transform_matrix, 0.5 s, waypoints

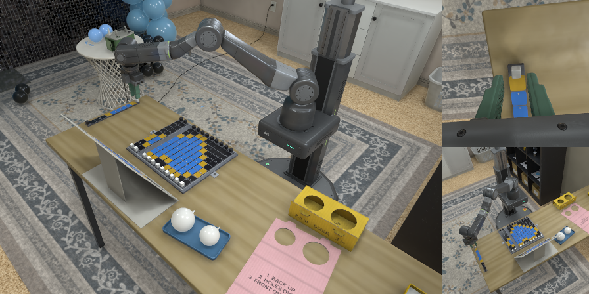R 481 -609 46, 0 0 -100, 0 100 0, 27. Base. Camera 1175 572 841, -57 -52 -64, -69 72 2
matrix: -1.000 0.002 0.003 0.481 0.002 1.000 0.003 -0.609 -0.003 0.003 -1.000 0.046; gripper: 0.027
base: 0.000 0.000 0.000

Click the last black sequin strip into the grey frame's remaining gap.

matrix: -1.000 -0.007 -0.005 0.477 -0.007 1.000 -0.001 -0.609 0.005 -0.001 -1.000 0.022
